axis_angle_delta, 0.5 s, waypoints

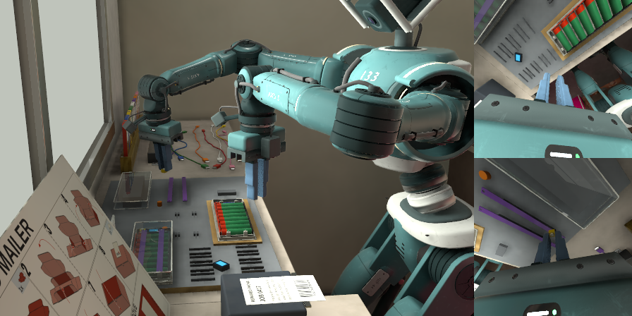R 552 -233 72, -10 -11 -99, 75 -66 0, 10. L 370 172 133, 0 0 -100, -78 -62 0, 13. Base. Camera 517 1170 485, -10 -96 -27, -99 11 0

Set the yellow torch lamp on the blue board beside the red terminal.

right position: -9.5 11.2 0.0; rotation: 0.00 0.00 1.00 31.1; gripper: 0.0
left position: 0.0 0.0 0.0
